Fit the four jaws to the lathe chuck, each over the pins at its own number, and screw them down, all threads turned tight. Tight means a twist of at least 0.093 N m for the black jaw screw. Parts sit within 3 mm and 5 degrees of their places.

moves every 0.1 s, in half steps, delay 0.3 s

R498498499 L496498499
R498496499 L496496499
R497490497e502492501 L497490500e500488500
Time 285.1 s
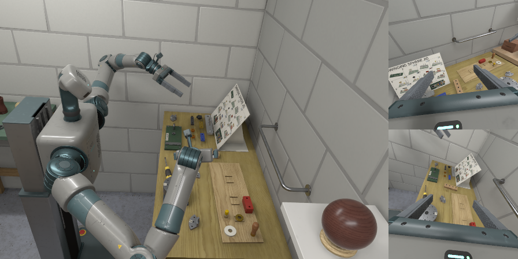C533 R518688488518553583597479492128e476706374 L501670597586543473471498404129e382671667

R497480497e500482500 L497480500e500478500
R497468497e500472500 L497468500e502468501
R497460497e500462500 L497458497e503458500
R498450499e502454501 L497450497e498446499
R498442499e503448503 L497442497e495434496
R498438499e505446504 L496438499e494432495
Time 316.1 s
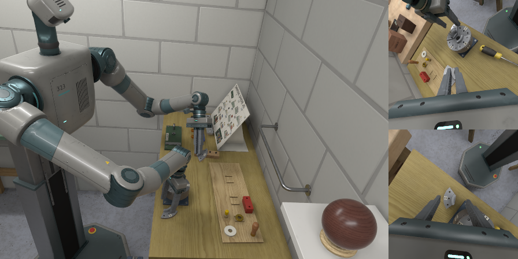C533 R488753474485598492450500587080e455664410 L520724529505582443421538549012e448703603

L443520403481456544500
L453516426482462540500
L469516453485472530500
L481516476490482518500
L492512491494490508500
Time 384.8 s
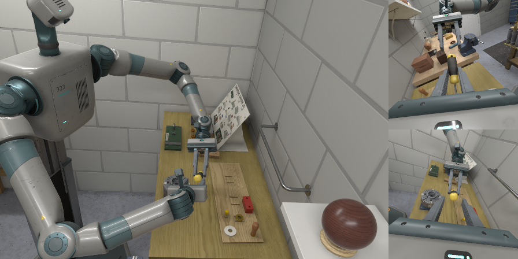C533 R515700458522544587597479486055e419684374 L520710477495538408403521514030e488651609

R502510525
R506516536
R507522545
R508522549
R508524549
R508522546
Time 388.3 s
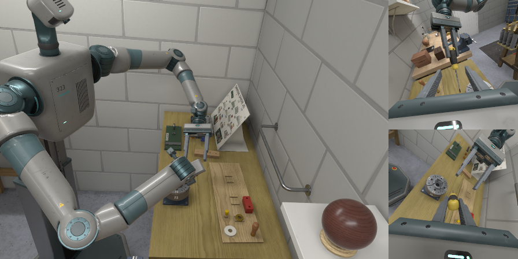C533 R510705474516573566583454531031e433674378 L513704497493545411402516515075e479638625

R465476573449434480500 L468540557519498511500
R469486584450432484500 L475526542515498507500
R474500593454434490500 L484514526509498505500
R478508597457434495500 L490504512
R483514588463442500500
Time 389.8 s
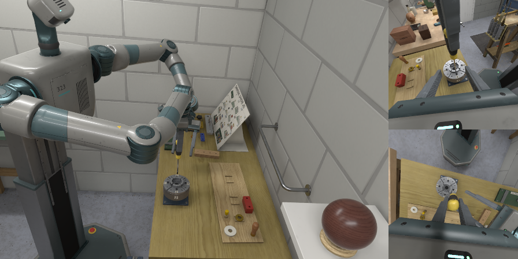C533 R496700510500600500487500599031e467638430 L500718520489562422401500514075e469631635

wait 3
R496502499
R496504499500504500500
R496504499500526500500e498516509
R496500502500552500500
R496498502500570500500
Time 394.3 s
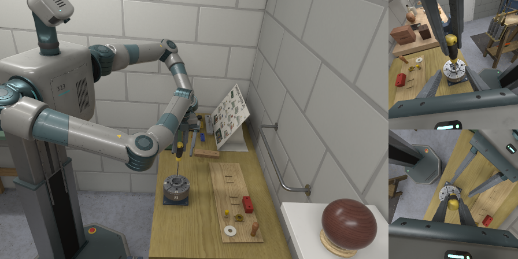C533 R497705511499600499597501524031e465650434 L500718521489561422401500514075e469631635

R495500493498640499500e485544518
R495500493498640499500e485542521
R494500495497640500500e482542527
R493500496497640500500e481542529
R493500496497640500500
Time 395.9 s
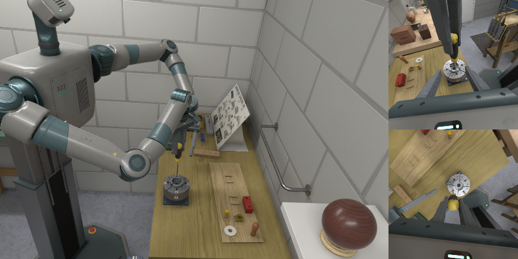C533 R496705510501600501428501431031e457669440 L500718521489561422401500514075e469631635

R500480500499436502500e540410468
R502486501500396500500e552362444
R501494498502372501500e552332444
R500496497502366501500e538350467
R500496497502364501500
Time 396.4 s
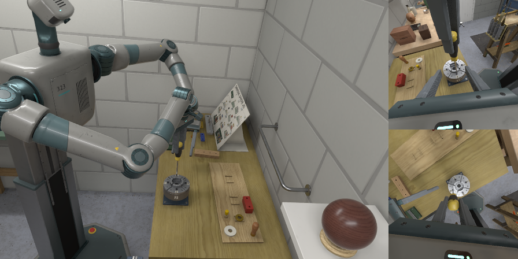C533 R496703510500600499447499415031e460663438 L500718521489561422401500514075e469631635

R499496502502364501500
R497496503502364501500
R499496502500364500500
R497496500500364500500
R497498500500364500500
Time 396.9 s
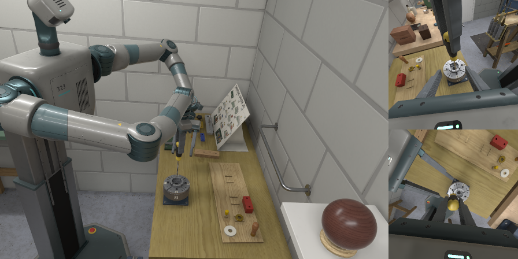C533 R497703510500600499547499411031e467636430 L500718521489561422401500514075e469631635

R496496502502364501500
R496498502502364501500
R496498502500364500500
R494498500500366500500
R494496500500364500500
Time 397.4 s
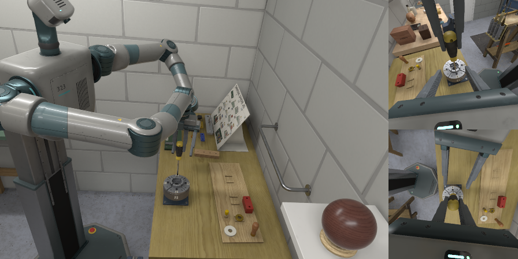C533 R497703511500600500600500498031e468632431 L500718521489561422401500514075e469631635

R494496500500364500500
R493496499500364500500
R494498498500366500500
R494498498500364500500
R495496496500364500500
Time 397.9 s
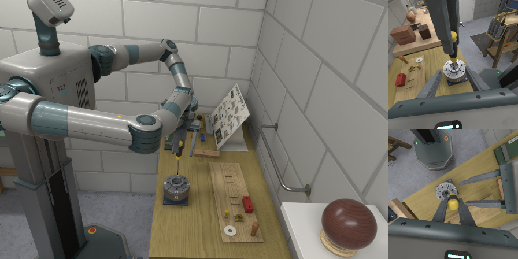C533 R497703511500600500551500586031e468629431 L500718521489561422401500514075e469631635

R495496496500368500500
R495498496500384500500
R494502498500408500500
R496502499500442500500
R497504497500472500500
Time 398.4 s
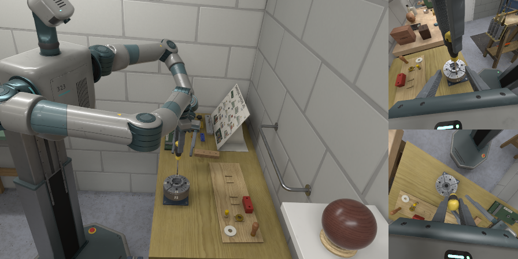C533 R496703511500600500451500587031e468627430 L500718521489561422401500514075e469631635

R497506497
R497508497
hold
R496504499
hold
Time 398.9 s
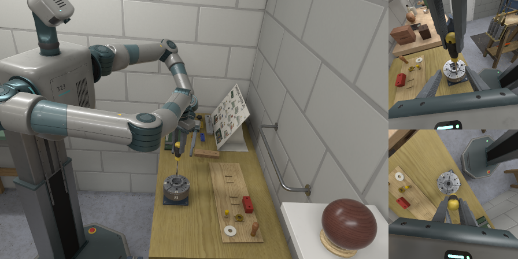C533 R496704511500600500424499565031e468627430 L500718521489561422401500514075e469631635

hold
R498504499500546500500e499516504
R500504500500592500500
R500504500500624500500
R500504500500632500500
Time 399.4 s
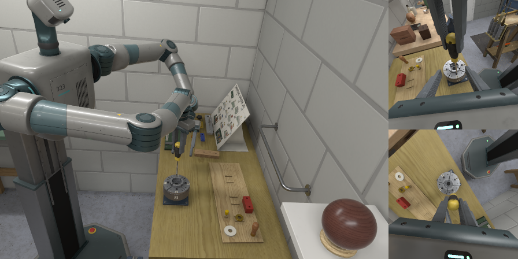C533 R496704511500600500425500566031e468628430 L500718521489561422401500514075e469631635

R500504500498634499500
R498504499498636499500
R500504497498636499500
R500504497501636498500
R500504497501634498500
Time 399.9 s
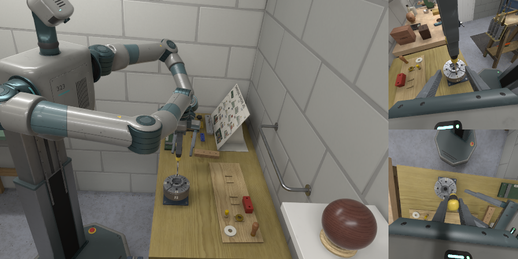C533 R496704511500600500510500600031e468630431 L500718521489561422401500514075e469631635

R500504497500634500500
R500504497500634500500
R498504496500636500500e497524503
R498504496500636500500
R497504495501636498500
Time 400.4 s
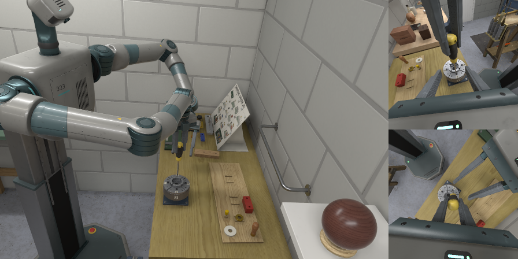C533 R497704511500600500591500542031e468632431 L500718520489562422401500514075e469631635

R497504495501636498500
R497504495500636500500
R497504497500634500500
R497504497500634500500
R494504498498634499500
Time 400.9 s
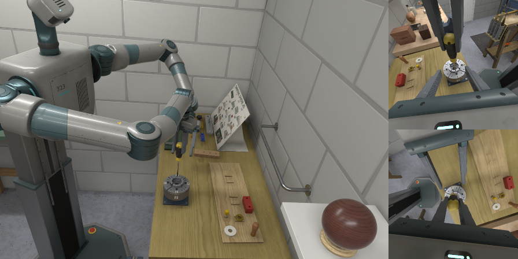C533 R497704510500600500582500442031e468635430 L500718521489561422401500514075e469631635

R494504498501636498500e494532500
R494504498501636498500
R494504498501636498500
R494498498500630500500
R494498498498592499500
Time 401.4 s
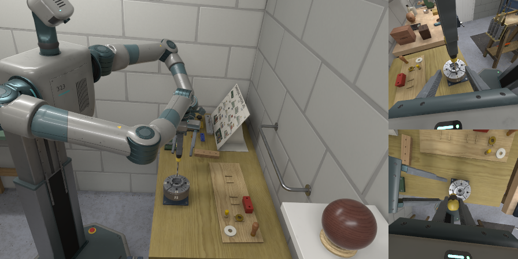C533 R497705510500600500492500400031e467639431 L500718521489561422401500514075e469631635

hold
R497498497499514502500
hold
hold
R496490499500492500500
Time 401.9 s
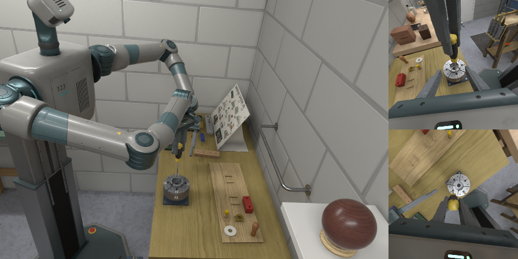C533 R496705510500600500428500431031e466644430 L500718521489561422401500514075e469631635

R496482499500478500500
R498482499500440500500e512444502
R498488499500400500500e513434503
R501494498500376500500
R498496499500368500500
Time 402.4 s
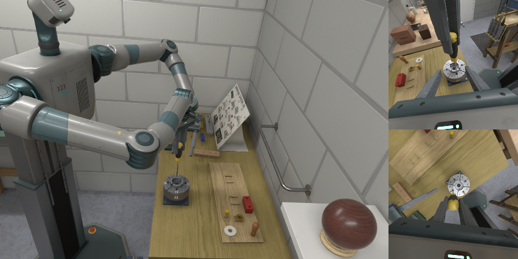C533 R496704510499600500434500425031e466644430 L500718521489561422401500514075e469631635

R500496500500366500500
R500496500500364500500
R499498502500364500500
R497498500500364500500
R496498502502364501500
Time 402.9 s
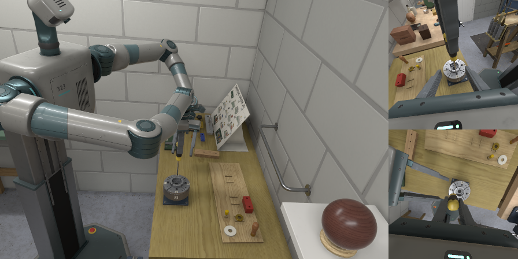C533 R497703510500600499524499403031e468633430 L500718521489561422401500514075e469631635

R496496502502364501500
R496496502502364501500
R496496502500364500500
R496498502500364500500
R494498500500366500500
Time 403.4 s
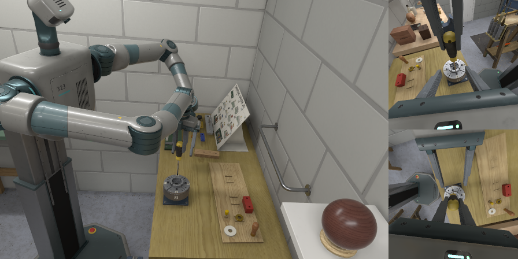C533 R497703511500600500597500474031e468630431 L500718521489561422401500514075e469631635

R496498499500366500500
R494496498500364500500
R494496498500364500500
R494496498500364500500
R494498498500364500500
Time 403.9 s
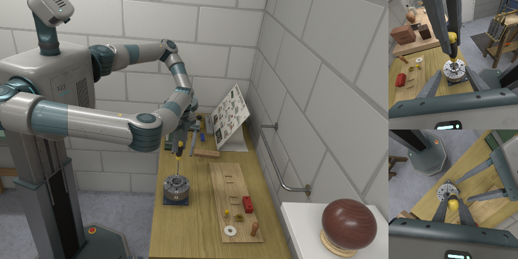C533 R497703511500600500570500571031e468628431 L500718521489561422401500514075e469631635

R494498498500364500500
R494498498500368500500
R495498496500384500500
R495500496500404500500
R497502497500438500500
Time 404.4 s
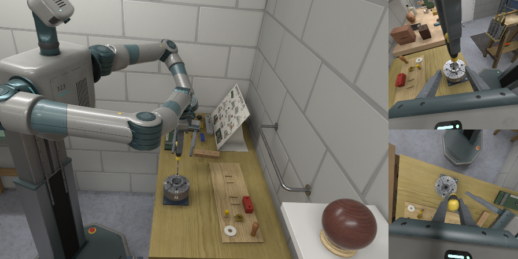C533 R496703511500600500472500596031e469626430 L500718521489561422401500514075e469631635

R497502497500468500500
R497506500
R497508500
hold
R496502499
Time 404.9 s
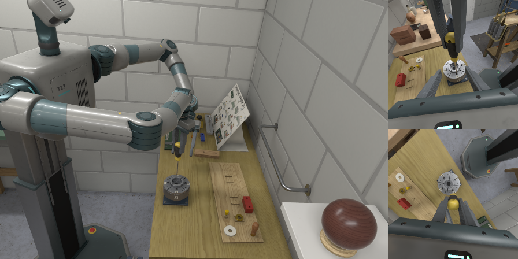C533 R496704511500600500425500566031e469626430 L500718521489561422401500514075e469631635

hold
hold
hold
R497500500500546500500
R497502500501592498500
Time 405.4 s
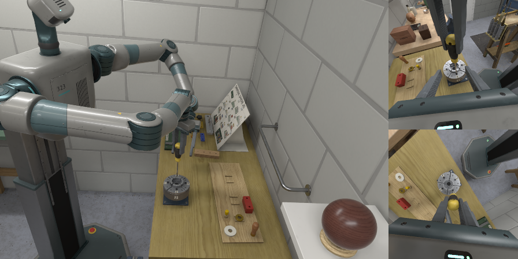C533 R496705511500600500425500566031e469627431 L500718521489561422401500514075e469631635

R498504499501624498500e499520502
R500504500501632498500
R500504500503634500500
R501504498501634498500
R501504498501634498500
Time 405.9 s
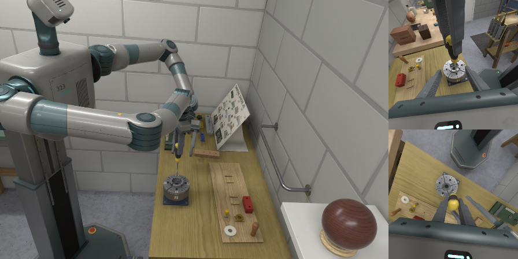C533 R496705511500600500470500595031e468628431 L500718521489561422401500514075e469631635

R501504498501634498500
R501504498501634498500
R500504497500634497500
R500504497500634497500
R501504496500634497500
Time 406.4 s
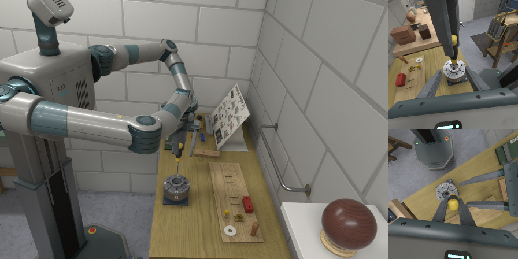C533 R497705511500600500567501574031e468630431 L500718521489561422401500514075e469631635

R501504496501634498500
R500504494501634498500
R500504494500634497500
R498504496500634497500
R498504496498634499500
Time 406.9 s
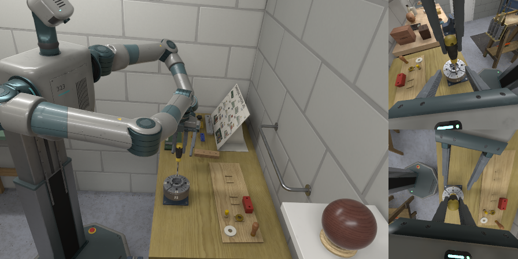C533 R497705511499600500598501479031e468632431 L500718521489561422401500514075e469631635

R497504495498634499500e496526502
R497504495498634499500
R497504495500634500500
R497504495500634500500
R495504496500634500500
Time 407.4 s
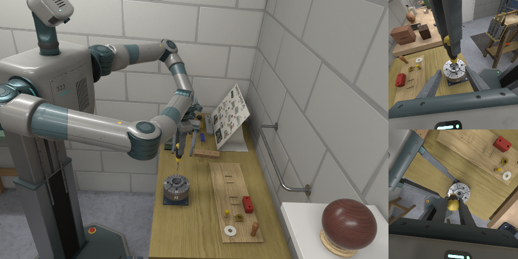C533 R497705510499600500532500405031e468635431 L500718521489561422401500514075e469631635

R495504496498628499500
R495496496498586499500
R495488496500530500500
R498486496500460500500e504478501
R498488496500408500500e506468502
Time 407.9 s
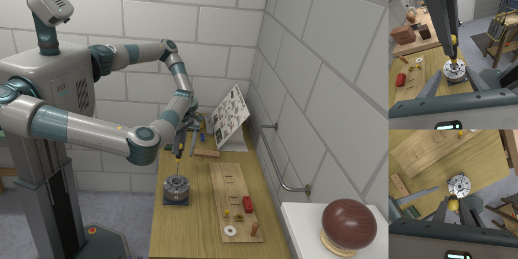C533 R497705510499600500436500423031e467640430 L500718521489561422401500514075e469631635

R498494499500376500500
R497496500500368500500
R499496502500366500500
R499498502501366498500
R500496500501364498500
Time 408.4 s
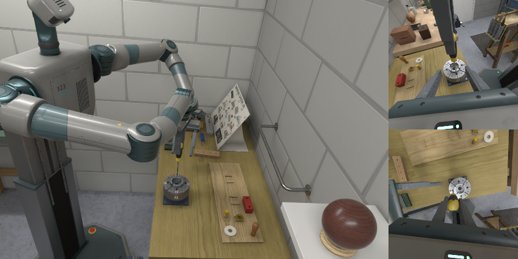C533 R497704510499600500480500402031e467636430 L500718521489561422401500514075e469631635

R498496499500364500500
R497498500500364500500
R496498502500364500500
R496496502500364500500
R496496502500364500500
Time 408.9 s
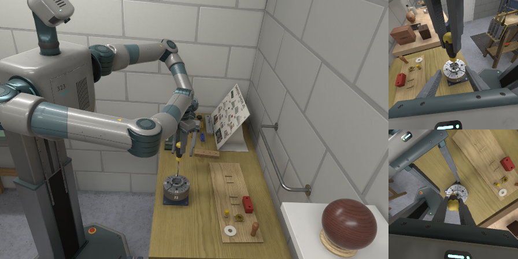C533 R497704510500600500575500434031e468632430 L500718521489561422401500514075e469631635

R494498500500364500500
R494498500500364500500
R496498499500364500500
R496496499500366500500
R494496498500366500500
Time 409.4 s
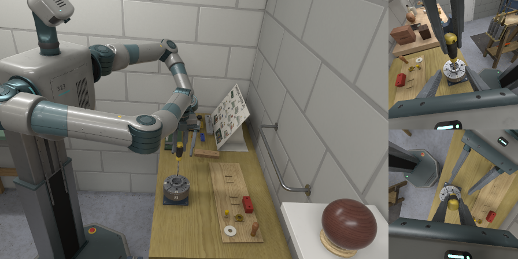C533 R497704511500600500594500534031e468629430 L500718521489561422401500514075e469631635

R494496498500364500500
R494498498500364500500
R494498498500364500500
R494498498498366499500
R495498496498380499500
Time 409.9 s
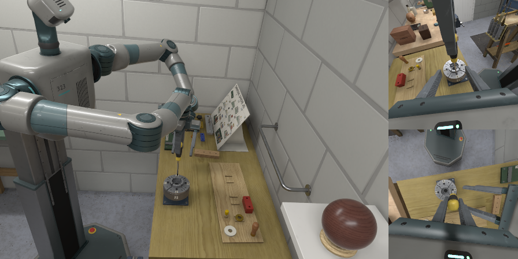C533 R497704511500600501517499599031e468627430 L500718521489561422401500514075e469631635

R497500497500402500500
R497502497500436500500
R497502497500466500500
R497506497
R496508499
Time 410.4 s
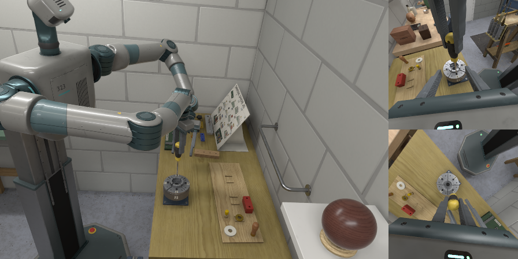C533 R496704510500600500432500573031e469626430 L500718521489561422401500514075e469631635

R497506500
R496504499
hold
hold
R498504499500546500500e499514502
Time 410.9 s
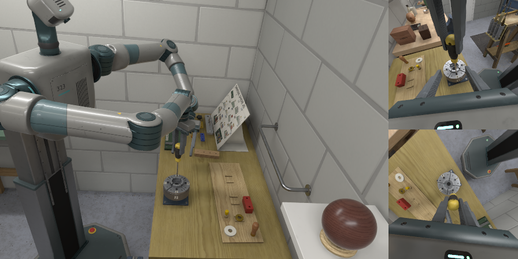C533 R496705510500600500425500566031e468627430 L500718521489561422401500514075e469631635

R498504499500592500500
R497504500501624498500
R497504500501632498500
R500504500501636498500
R500504500501636498500
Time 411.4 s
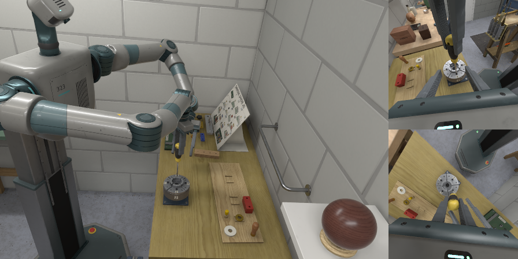C533 R496705510500600500451500587031e468628430 L500718521489561422401500514075e469631635

R500504500501636498500
R500504500500634497500
R501504498500636497500
R500504497500636497500
R501504496500636497500
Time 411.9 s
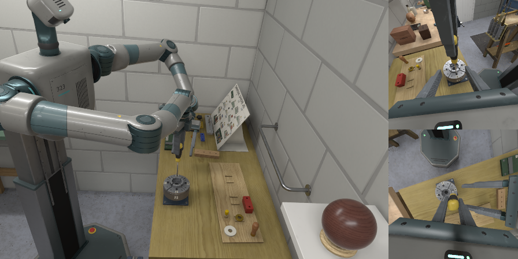C533 R496705511500600500551500586031e468629431 L500718521489561422401500514075e469631635

R501504496500634497500e497522500
R501504496500634497500
R500504494500636497500
R500504494500636497500
R500504494500636497500
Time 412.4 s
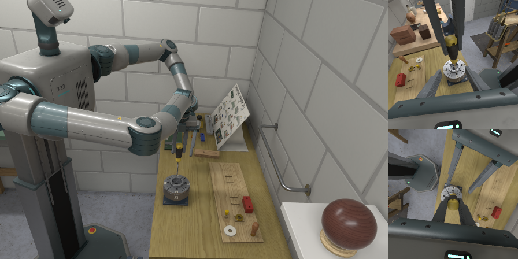C533 R497705511499600500600501500031e468632431 L500718521489561422401500514075e469631635

R500504494498636499500
R497504495498636499500
R497504495498636499500
R497504495498634499500
R497504495498634499500
